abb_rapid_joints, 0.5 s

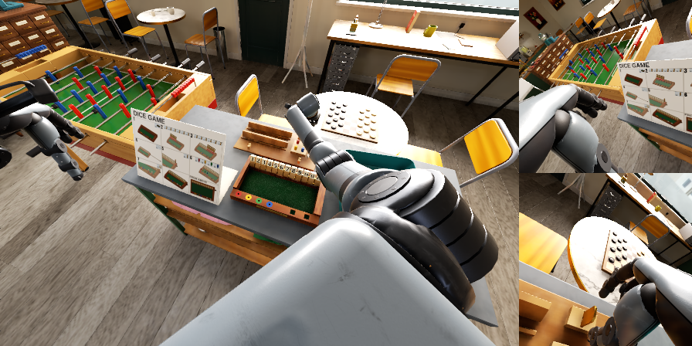R joints 29 34 9 46 -4 -61 57, 584 -644 84, -1 0 -100, 38 -93 -1, 26, tips 17 17 124, 26 76 125, 6 44 75, -13 40 67. L joints 60 65 -39 134 61 -98 72, 516 123 437, 0 0 -100, -100 0 0, 96, tips 17 13 122, 29 -106 123, 6 -107 125, -18 -107 121. Torso joints 802. Base. Head -34 54. Camera 110 -41 707, 49 -33 -81, -56 -83 0
T_ROB_R: MoveAbsJ [28.6,33.5,8.8,46.1,-3.9,-60.6,56.9], vmax, fine, tool0;
T_ROB_R: g_MoveTo 26.2;
T_ROB_R: Set_thumb [16.7,17.0,123.7];
T_ROB_R: Set_index [26.2,75.8,124.8];
T_ROB_R: Set_middle [5.6,43.6,74.6];
T_ROB_R: Set_ring [-13.1,40.4,66.6];
T_ROB_L: MoveAbsJ [60.1,64.8,-38.9,133.9,61.3,-97.5,72.2], vmax, fine, tool0;
T_ROB_L: g_MoveTo 96.0;
T_ROB_L: Set_thumb [16.9,12.7,122.0];
T_ROB_L: Set_index [29.1,-106.0,123.5];
T_ROB_L: Set_middle [5.6,-106.9,124.6];
T_ROB_L: Set_ring [-18.0,-107.0,121.0];
Set_torso [802.0];
Set_base [0.0,0.0,0.0];
Set_head [-34.0,54.0];

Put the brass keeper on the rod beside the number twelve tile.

T_ROB_R: MoveAbsJ [33.2,33.2,4.3,35.6,-7.7,-57.7,61.2], vmax, fine, tool0;
T_ROB_R: g_MoveTo 5.7;
T_ROB_R: Set_thumb [16.7,32.0,123.8];
T_ROB_R: Set_index [24.9,62.1,124.8];
T_ROB_R: Set_middle [5.6,43.6,73.9];
T_ROB_R: Set_ring [-13.1,40.4,66.7];
T_ROB_L: MoveAbsJ [60.1,64.8,-38.8,134.0,61.3,-97.6,72.3], vmax, fine, tool0;
Set_base [0.1,0.0,0.0];
